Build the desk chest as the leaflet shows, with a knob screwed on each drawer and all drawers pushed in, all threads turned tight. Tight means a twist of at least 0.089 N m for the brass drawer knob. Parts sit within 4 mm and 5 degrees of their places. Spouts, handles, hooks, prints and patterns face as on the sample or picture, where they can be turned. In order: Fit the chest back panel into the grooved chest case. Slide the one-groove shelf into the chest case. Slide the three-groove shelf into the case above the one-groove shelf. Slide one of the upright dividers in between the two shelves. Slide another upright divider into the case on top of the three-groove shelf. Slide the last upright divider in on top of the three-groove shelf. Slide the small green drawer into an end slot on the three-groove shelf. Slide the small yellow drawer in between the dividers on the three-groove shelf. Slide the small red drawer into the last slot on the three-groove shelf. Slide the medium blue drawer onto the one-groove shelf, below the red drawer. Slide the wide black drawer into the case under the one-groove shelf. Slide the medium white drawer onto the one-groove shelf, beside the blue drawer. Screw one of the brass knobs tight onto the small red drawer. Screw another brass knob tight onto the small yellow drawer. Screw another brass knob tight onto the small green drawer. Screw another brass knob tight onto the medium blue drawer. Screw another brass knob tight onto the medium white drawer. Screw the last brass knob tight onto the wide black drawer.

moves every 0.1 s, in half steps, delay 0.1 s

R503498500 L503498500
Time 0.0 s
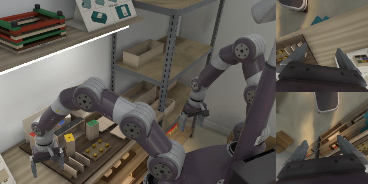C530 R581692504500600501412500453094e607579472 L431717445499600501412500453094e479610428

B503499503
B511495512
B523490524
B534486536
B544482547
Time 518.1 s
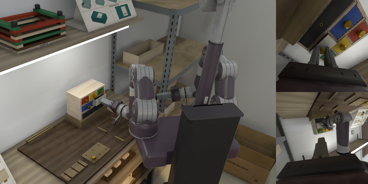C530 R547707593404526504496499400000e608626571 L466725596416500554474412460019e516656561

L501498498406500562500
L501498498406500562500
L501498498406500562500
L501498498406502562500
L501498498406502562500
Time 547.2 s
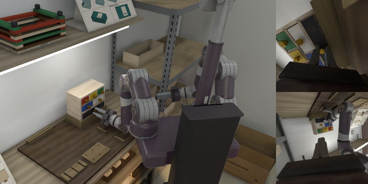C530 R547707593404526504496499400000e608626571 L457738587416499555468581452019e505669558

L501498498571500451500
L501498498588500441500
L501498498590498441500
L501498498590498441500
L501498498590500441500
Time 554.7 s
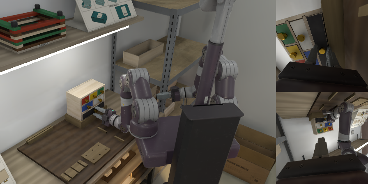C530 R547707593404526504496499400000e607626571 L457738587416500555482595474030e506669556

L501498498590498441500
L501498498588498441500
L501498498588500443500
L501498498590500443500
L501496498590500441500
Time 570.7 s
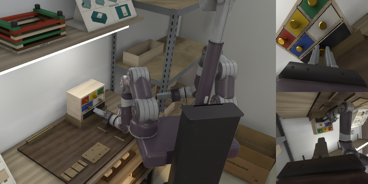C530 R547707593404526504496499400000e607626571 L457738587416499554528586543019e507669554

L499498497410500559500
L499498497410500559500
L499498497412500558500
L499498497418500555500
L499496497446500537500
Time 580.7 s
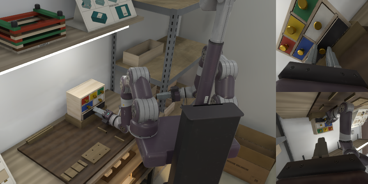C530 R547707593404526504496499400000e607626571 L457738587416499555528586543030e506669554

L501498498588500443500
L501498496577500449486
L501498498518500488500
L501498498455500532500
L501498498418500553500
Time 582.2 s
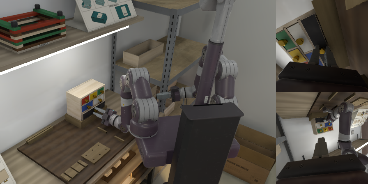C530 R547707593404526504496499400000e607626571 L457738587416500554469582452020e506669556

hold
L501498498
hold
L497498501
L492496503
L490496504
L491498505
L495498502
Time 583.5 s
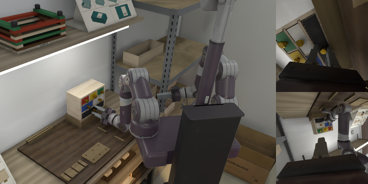C530 R548707593403526504496499400000e607626572 L455737589416498555468582453030e504669556

hold
L500502496
L502502494
L516502487
L529500477
L536494474
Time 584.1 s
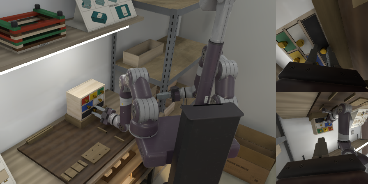C530 R547707593404526504496499400000e607626572 L456737588416498554468582453030e505669556

L533480477500500500470
L524452484
L514428486
L507410492
L501410496
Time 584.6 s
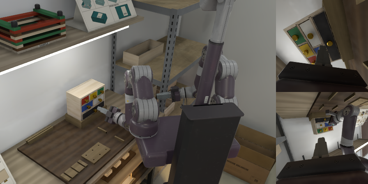C530 R547707593403526504496499400000e607626571 L463729584416499555468582452000e511660556

L492428503
L484454509
L480474511
L483488510
L486496507
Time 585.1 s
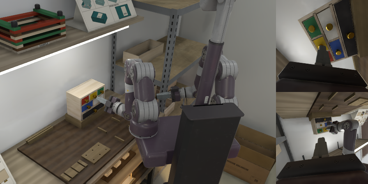C530 R547707593403526504496499400000e607626572 L461714585416499554468582452000e510645553

L490498504
hold
hold
hold
L514504491503500499500
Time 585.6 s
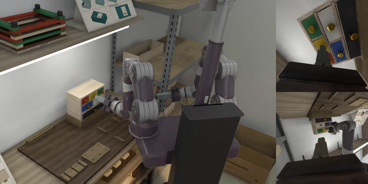C530 R547707593404526504496499400000e607626571 L458713586416499554468582452000e508645552

L526514484
L526540483506500496500e517544522
L519568486511500494500
L512588492514500491500
L504588495514500491500
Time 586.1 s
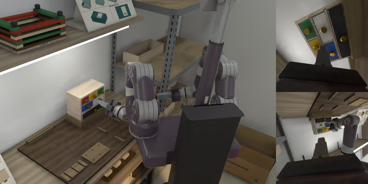C530 R548707592404526504496499400000e607626571 L463721584416499554470585456000e511653556

L496570500513500490500
L490548504509500493500
L484524509
L483510510
L486502509
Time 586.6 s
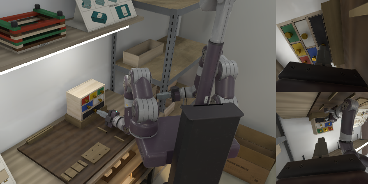C530 R547707593404526504496499400000e607626571 L461738584416498554475590465000e510670557

L489500506
L492498503
L495496502
hold
hold
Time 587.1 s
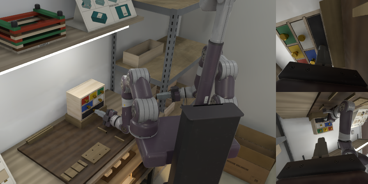C530 R547707593404526504496499400000e607626571 L458738586416499554476590464000e507670556

hold
L509498493
R503498499500500500540 L521498485503500499540
R503498499500500500540 L539486473503502499540
R503498499500500500540 L554472463500502500540
R501498496502500501540 L559460459500500500540
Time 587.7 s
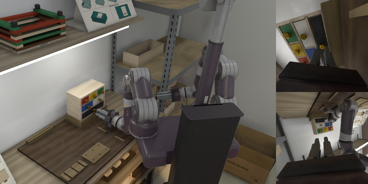C530 R548707593404526504496499400031e608626571 L462737584416499555476591465031e510669557

R501498496502500501540 L556458462502498501540
R501498498500500500524 L542464471502498501524
L527476481
L513488490
hold
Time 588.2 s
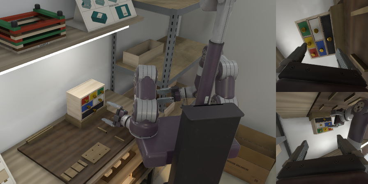C530 R548707593403526504496500400094e608626571 L474729576416499554477591465094e523661556

hold
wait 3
R500498496
hold
hold
hold
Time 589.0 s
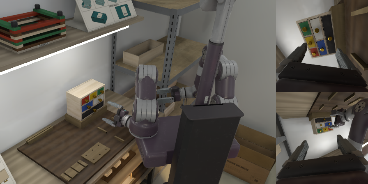C530 R548707592403526504496500400094e608626571 L475728576416499554476591465094e524661556

hold
hold
hold
hold
hold
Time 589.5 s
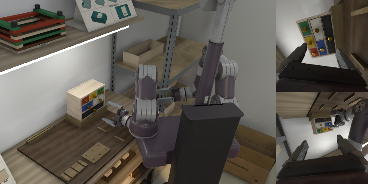C530 R548707592403526504496500400094e608626571 L475728576416499554476591465094e524661556

hold
hold
hold
hold
hold
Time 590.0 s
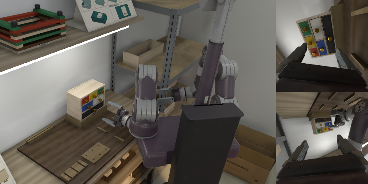C530 R548707592403526504496500400094e608626571 L475728576416499554476591465094e524661556

done
